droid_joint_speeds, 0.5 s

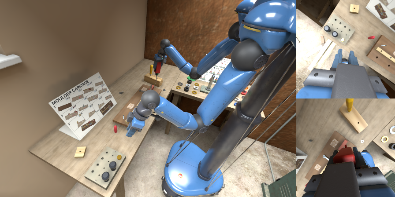R joints 2 21 106 -9 -114 36, 569 -267 270, 22 -15 -96, -67 -74 -4, 46. L joints 34 7 123 4 -109 -8, 444 444 262, 34 15 -93, 41 -91 0, 23. Torso joints 785. Base. Camera 233 811 814, 27 -73 -63, -91 -40 8

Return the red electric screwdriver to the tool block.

[0.34, 0.39, -0.74, -0.33, 0.07, 1.06, 0.61, 0.00, 0.00, 0.00, 0.00, 0.00, 0.00, 0.75, 0.000, 0.000, 0.000, 0.000]
